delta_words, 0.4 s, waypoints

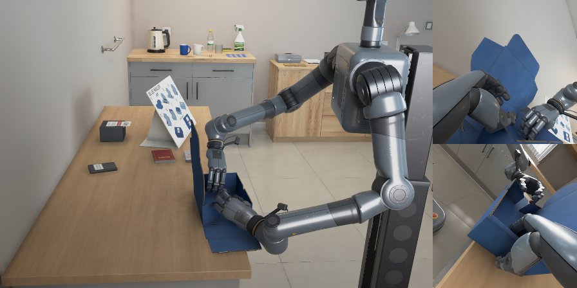R 20 693 1478, -12 99 -2, 12 -1 -99, 21, tips 17 28 124, 25 65 124, 6 65 124, -14 65 121. L 62 633 1274, -20 8 98, 89 43 15, 25, tips 21 -28 123, 26 -70 124, 6 -70 124, -15 -70 121. Base. Camera 1519, 1 34 94, 100 -3 0

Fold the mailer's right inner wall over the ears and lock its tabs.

R left 12 up 6 near 1 tipnear 2 tipleft 17t500500500i500500500m500500500r500500500 L down 5 near 2 tipaway 0 open 5t496504501i500501501m500500500r500499500 B500500500
